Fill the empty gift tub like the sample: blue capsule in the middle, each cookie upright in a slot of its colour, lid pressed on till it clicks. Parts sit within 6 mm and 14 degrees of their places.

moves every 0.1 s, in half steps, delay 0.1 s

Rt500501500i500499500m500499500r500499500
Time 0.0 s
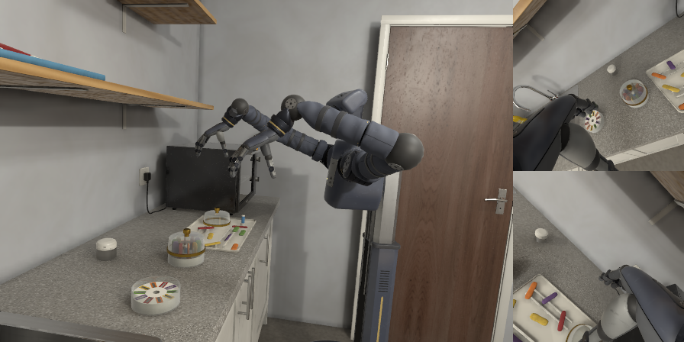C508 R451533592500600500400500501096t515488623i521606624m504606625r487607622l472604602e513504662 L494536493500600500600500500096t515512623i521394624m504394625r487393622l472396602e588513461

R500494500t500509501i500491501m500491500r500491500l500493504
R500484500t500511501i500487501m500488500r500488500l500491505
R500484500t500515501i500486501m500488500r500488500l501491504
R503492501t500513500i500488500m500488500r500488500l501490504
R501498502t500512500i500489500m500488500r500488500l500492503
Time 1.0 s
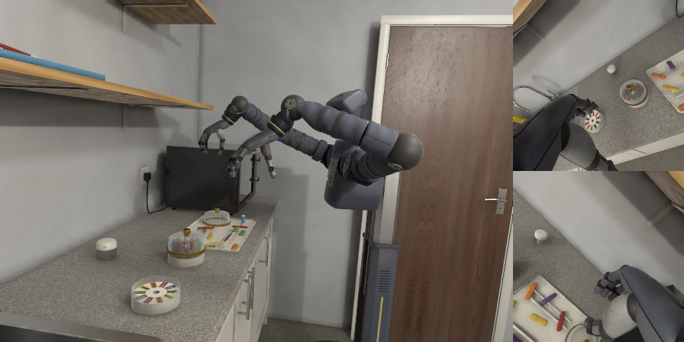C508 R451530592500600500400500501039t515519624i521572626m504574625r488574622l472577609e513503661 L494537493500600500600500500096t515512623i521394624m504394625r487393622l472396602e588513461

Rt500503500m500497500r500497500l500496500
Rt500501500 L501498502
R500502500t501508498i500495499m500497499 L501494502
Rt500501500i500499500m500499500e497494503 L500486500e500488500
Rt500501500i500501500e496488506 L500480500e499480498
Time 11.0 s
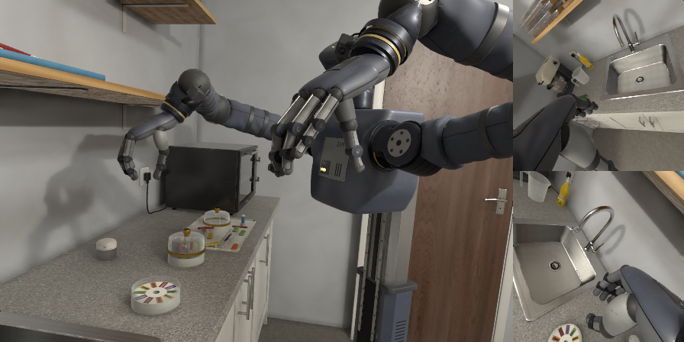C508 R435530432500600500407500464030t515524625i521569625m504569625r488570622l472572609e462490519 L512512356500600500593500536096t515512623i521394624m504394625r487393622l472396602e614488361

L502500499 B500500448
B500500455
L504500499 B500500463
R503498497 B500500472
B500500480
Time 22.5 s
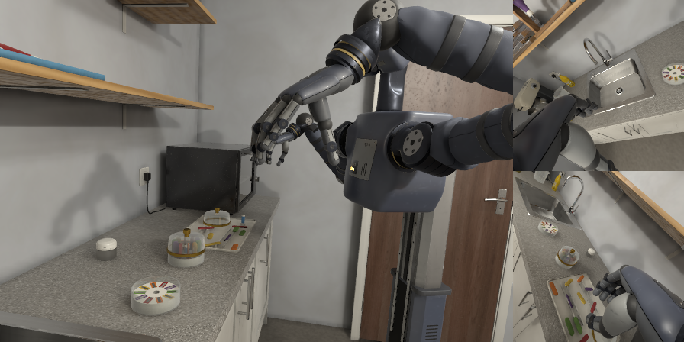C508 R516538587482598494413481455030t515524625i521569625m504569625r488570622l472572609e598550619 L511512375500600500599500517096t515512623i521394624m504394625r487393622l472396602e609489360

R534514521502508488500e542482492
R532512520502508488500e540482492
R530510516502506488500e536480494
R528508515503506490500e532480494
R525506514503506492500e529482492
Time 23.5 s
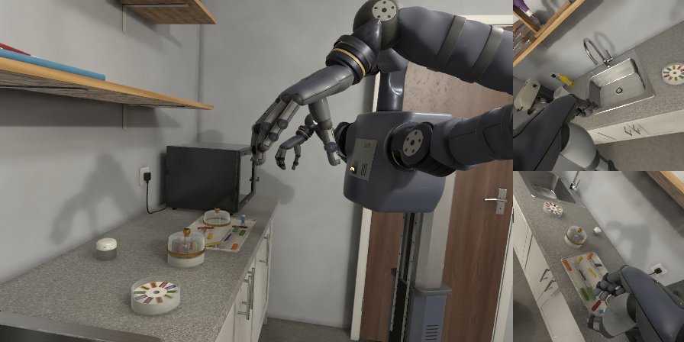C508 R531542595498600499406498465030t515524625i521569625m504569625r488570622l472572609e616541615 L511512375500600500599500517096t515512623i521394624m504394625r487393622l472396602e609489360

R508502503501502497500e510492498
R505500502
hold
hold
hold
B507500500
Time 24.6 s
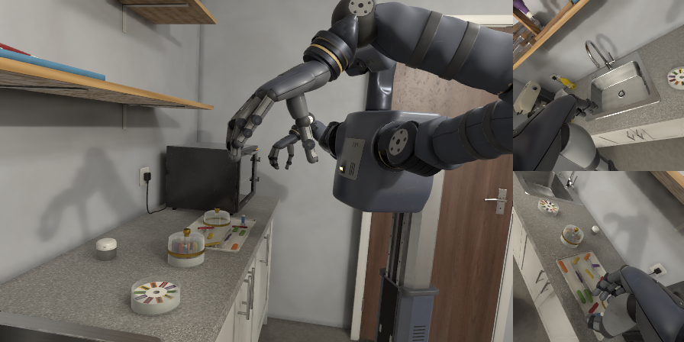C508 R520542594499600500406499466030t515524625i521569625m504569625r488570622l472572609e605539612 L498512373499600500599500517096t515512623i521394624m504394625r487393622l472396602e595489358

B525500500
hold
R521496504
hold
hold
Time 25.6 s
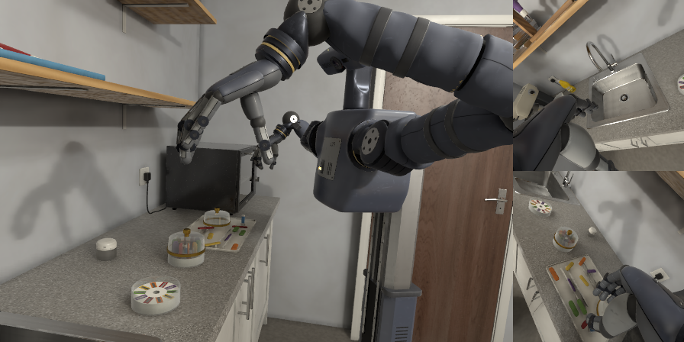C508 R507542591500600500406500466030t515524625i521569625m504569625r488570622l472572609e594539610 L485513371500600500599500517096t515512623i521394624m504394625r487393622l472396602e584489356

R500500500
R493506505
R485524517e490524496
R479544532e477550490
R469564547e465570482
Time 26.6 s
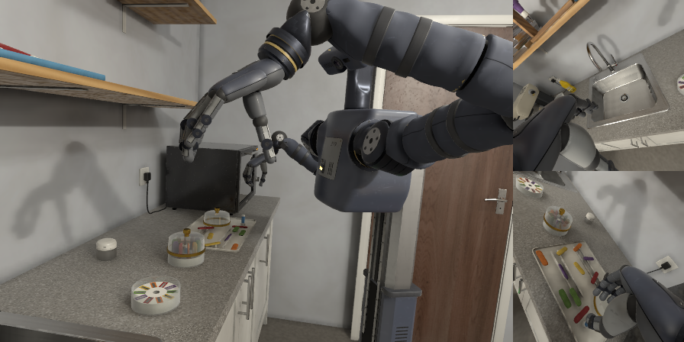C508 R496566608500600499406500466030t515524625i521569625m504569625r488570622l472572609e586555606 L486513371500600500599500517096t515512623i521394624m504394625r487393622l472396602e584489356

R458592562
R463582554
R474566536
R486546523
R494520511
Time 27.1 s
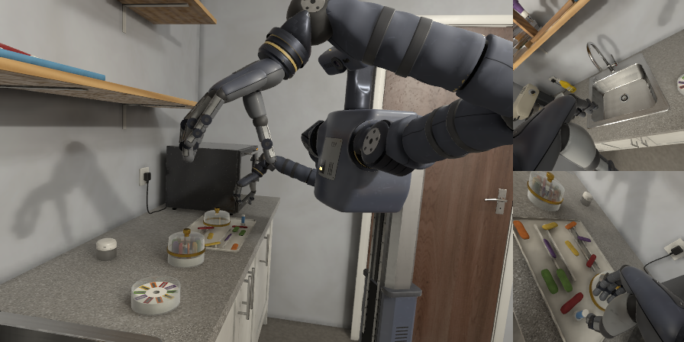C508 R486590623500600499406500466030t515524625i521569625m504569625r488570622l472572609e579559607 L486512371500600500599500517096t515512623i521394624m504394625r487393622l472396602e584489356

R499504503
hold
hold
R500512500
R501526502
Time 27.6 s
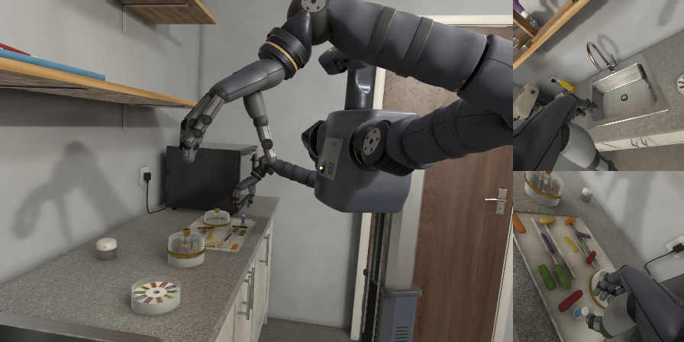C508 R485592624500600500406500466030t515524625i521569625m504569625r488570622l472572609e578560606 L486512371500600500599500517096t515512623i521394624m504394625r487393622l472396602e584489356

R503532501
R503532501
R502534499
R500532500
R500526500
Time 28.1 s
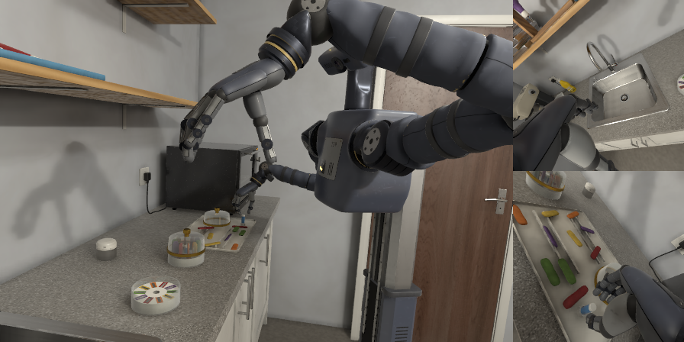C508 R486600624500600500406500466030t515524625i521569625m504569625r488570622l472572609e579562604 L486512371500600500599500517096t515512623i521394624m504394625r487393622l472396602e584489356

R500518500t500505500i500495500m500496500r500495500l500496500
R500508500t500506500m500495500l500495500
Ri500494500m500495500r500495500l500495500
Rt500505500i500494500m500495500r500495500l500495500
Rt500504500i500494500m500495500r500495500l500495500
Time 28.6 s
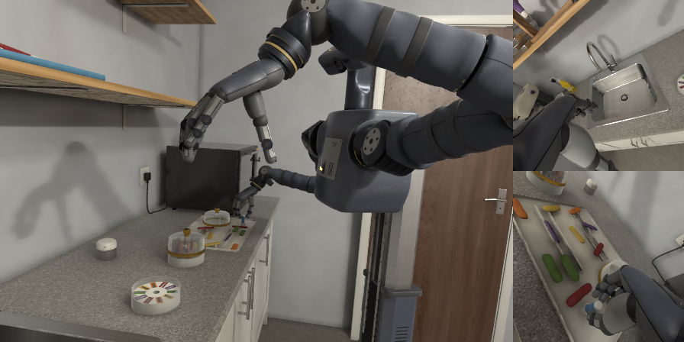C508 R486605624500600500406500466020t515530625i521564626m504564625r488565622l472567609e579563603 L486512371500600500599500517096t515512623i521394624m504394625r487393622l472396602e584489356

Rt500505500i500494500m500495500r500495500l500495500
Rt500505500i500494500m500495500r500494500l500495500
Rt500505500i500494500m500494500r500494500l500495500
Rt500500499i500494500m500500499r500494500l500495500
R500502500t500505499i500498499m500498499r500494500l501493500
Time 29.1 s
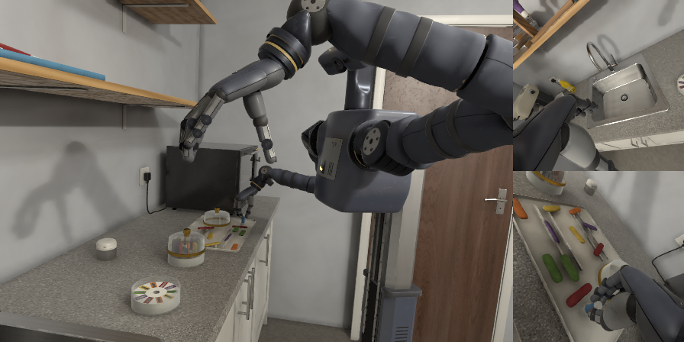C508 R486604624500600500406500466008t515534625i521555626m504558626r488556622l472559609e579563603 L486512371500600500599500517096t515512623i521394624m504394625r487393622l472396602e584489356

Rt501510497i500497498m500497498
Rt501511497
R500500500t501508498l500499500
R500492500t500506498
R500482500
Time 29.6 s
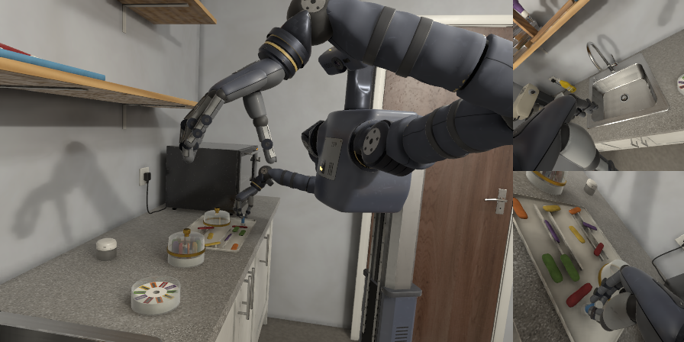C508 R486605624500600500406500466006t516536624i521555625m504559626r488551622l473553609e579563603 L486512371500600500599500517096t515512623i521394624m504394625r487393622l472396602e584489356

R500468500
R499454496
R495446483
R489446461
R480450428499492498500
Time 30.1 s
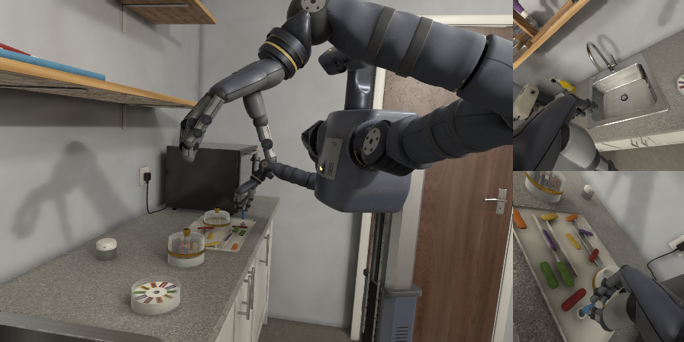C508 R485595623500600500406500466006t516536624i521555625m504559626r488551622l472553609e579561605 L486512371500600500599500517096t515512623i521394624m504394625r487393622l472396602e584489356

R473454401499484498500
R467464386500480500500
R466472384500480500500t499507498i499497499
R468476383500480500500t500508498m501495498
R468480383498478501500i499496499
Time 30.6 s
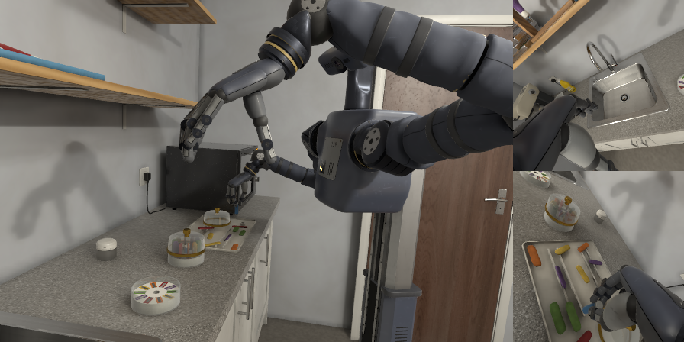C508 R478584597501600501411501454006t515536624i521555625m504559626r488551622l472553609e573559609 L486512371500600500599500517096t515512623i521394624m504394625r487393622l472396602e584489356

R467484382498478501500
R465486381498480501500
R465488381498480501500
R467490380498478501500
R467492382498478501500
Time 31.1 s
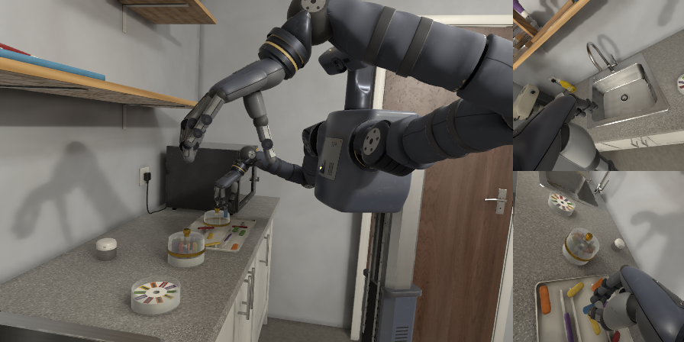C508 R469580565501600501422501438006t515536625i521554626m504559626r488551622l472553609e554555616 L486512371500600500599500517096t515512623i521394624m504394625r487393622l472396602e584489356

R467492386498480501500e391502481
R464494385498480501500e392534451
R465496381498480501500e393552427
R466496378498480501500e399554411
R466498378498478501500
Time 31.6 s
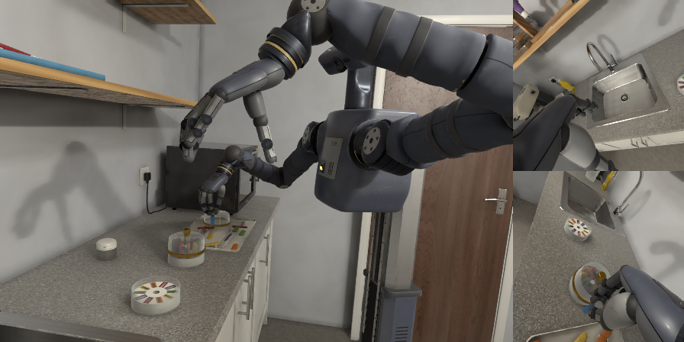C508 R459578530501600501437501423006t515536625i521554626m504559626r488551622l472553609e519561602 L486512371500600500599500517096t515512623i521394624m504394625r487393622l472396602e584489356

R466500378498478501500
R467500380498480501500
R467502382499480503500
R467504382499478503500
R467506382498478501500
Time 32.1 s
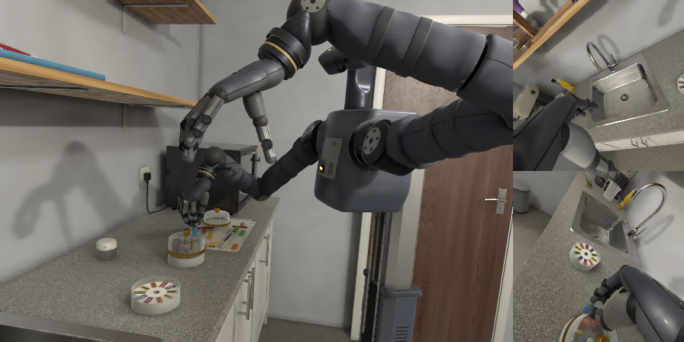C508 R451578501501600501452501412006t515536625i521554626m504559626r488551622l472553609e501566581 L486512371500600500599500517096t515512623i521394624m504394625r487393622l472396602e584489356

R467508382498480501500
R467512382498480501500
R468518383498480501500
R469522392498480501500
R472528404498482501500
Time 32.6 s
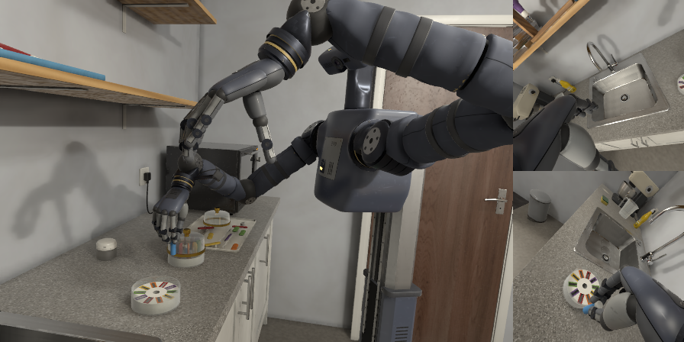C508 R442581469501600501470501405006t515536625i521554626m504559626r488551622l472553609e488562553 L486512371500600500599500517096t515512623i521394624m504394625r487393622l472396602e584489356

R479534427498486501500
R488536453498490501500
R493524481
R497508497t499507498i500497499
Rt499506498i500498499m500496498
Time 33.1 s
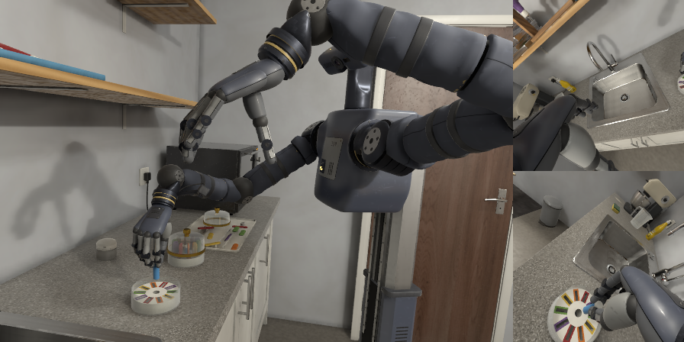C508 R437589451501600501482501402006t515536625i521554626m504559626r488551622l472553609e485558536 L486513371500600500599500517096t515512623i521394624m504394625r487393622l472396602e584489356

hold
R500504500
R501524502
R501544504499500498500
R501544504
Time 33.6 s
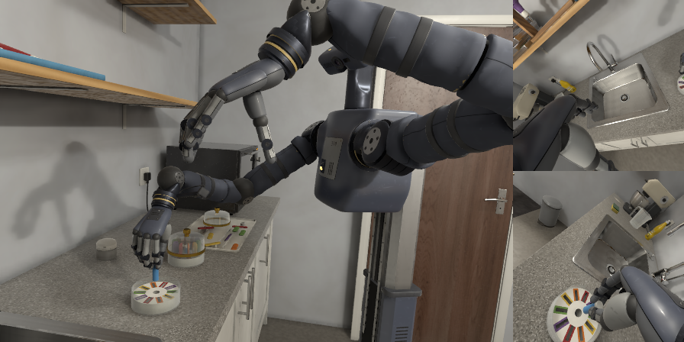C508 R437591451500600500482500402006t515536624i521555625m504559626r488551622l472553609e486559537 L486513371500600500599500517096t515512623i521394624m504394625r487393622l472396602e584489356

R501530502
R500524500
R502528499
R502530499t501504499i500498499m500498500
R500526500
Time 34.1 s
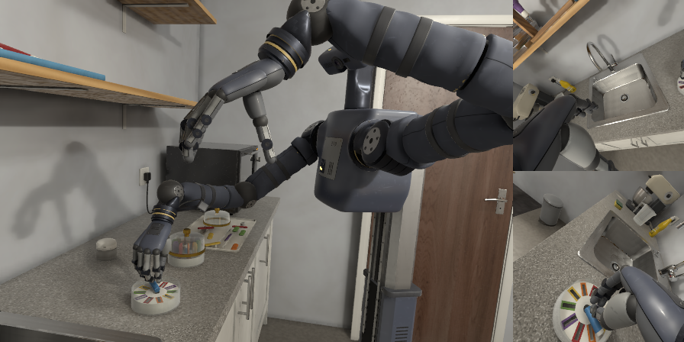C508 R437601452501600500482500402000t514541623i521553625m504555624r488551622l472553609e488562536 L486512371500600500599500517096t515512623i521394624m504394625r487393622l472396602e584489356

R500516500t501499500i500501500m500502501r500503500l500503500
Rt500493501i500508501m500507501r500507500l500506500
Rt500489501i500512501m500508501r500513500l500513500
Rt500490501i500513501m500509501r500509500
Ri500514502m500507501r500508500l500508500
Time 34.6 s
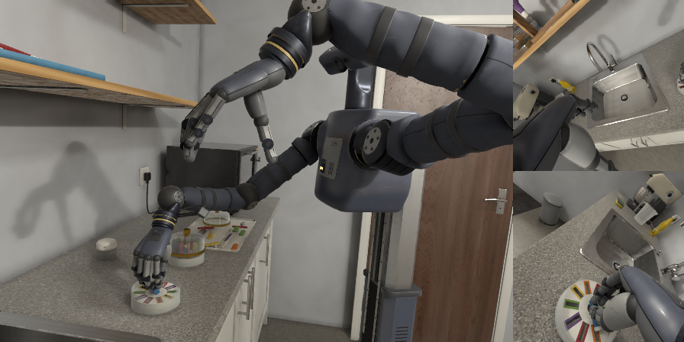C508 R438604451501600500482500402007t515535624i521554623m504560625r487557622l472559609e489563536 L486512371500600500599500517096t515512623i521394624m504394625r487393622l472396602e584489356

Ri501514503m500504500
Ri501512503m500501500
R499504503l500501500
R498490501m500499500
R501476502i500496499
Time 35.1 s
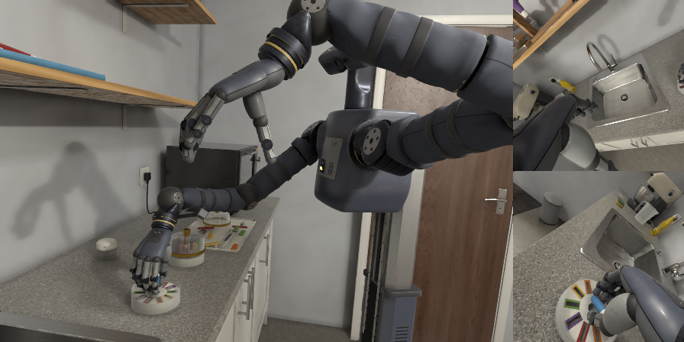C508 R437604451501600500482500402024t515529624i521571626m504566625r487565622l472567609e489563536 L486513371500600500599500517096t515512623i521394624m504394625r487393622l472396602e584489356

R500456500i500494499
R500442504t500495500i500499499m500504500r500505500l500504500
R503438529500514500500t500491500i500506500m500509500r500509500l500509500
R506444564500528500500
R509454598500538500500
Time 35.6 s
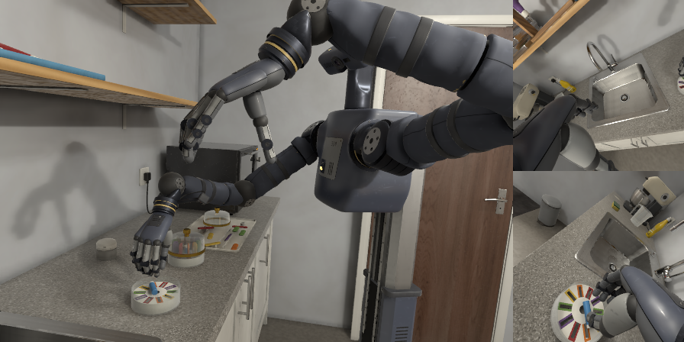C508 R438593454501600500478500403029t515525624i521569625m504569625r487570622l472571609e487561539 L486513371500600500599500517096t515512623i521394624m504394625r487393622l472396602e584489356

R511466618499544498500
R512476627499546498500
R512482627502546499500
R511486625502546499500
R510490627501546497500
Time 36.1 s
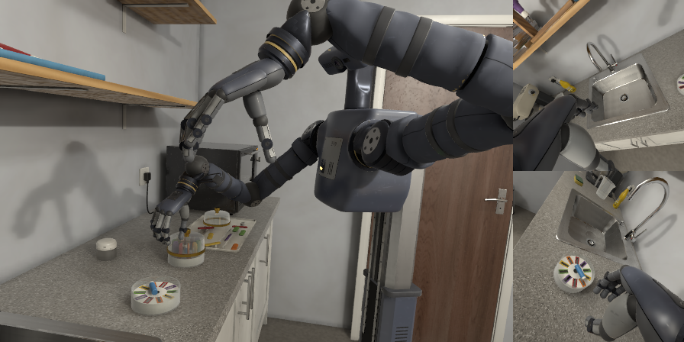C508 R440584484500600499441499419039t515520624i521574625m504574625r487574622l472576609e495567565 L486512371500600500599500517096t515512623i521394624m504394625r487393622l472396602e584489356

R511492629501546497500
R511494629502546499500e557502578
R511496629502546499500
R511496629502546499500
R511496629502546499500
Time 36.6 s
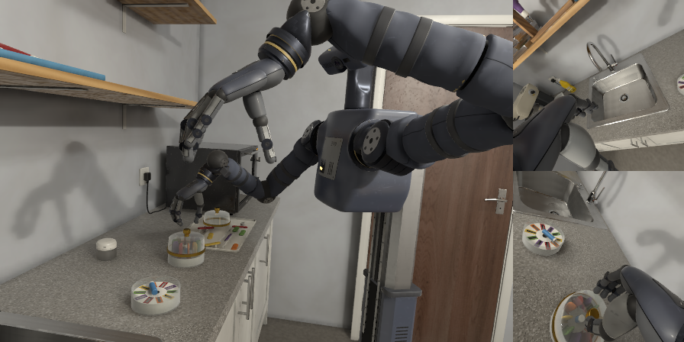C508 R444581519500600499413500451039t515520624i521574625m504574625r487574622l472576609e510568588 L486512371500600500599500517096t515512623i521394624m504394625r487393622l472396602e584489356

R510498627502544499500
R510500627502544499500
R511500629500546500500
R511502629500546500500
R510502627501546497500e560480536
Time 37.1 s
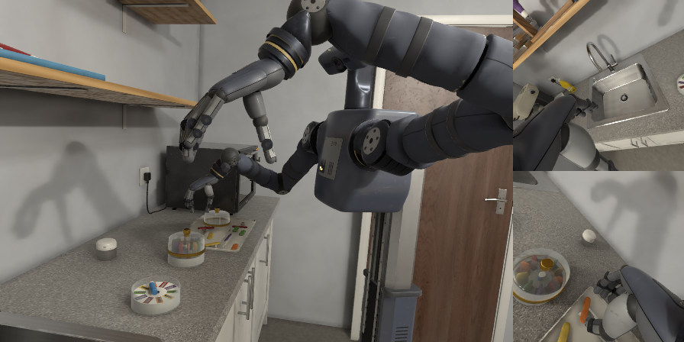C508 R447580553500600499400500492039t515520624i521574625m504574625r487574622l472576609e528561606 L486512371500600500599500517096t515512623i521394624m504394625r487393622l472396602e584489356

R510504627501546497500e555488523
R510506627502546499500
R511508629502546499500
R511510629502546499500
R513514628502546499500
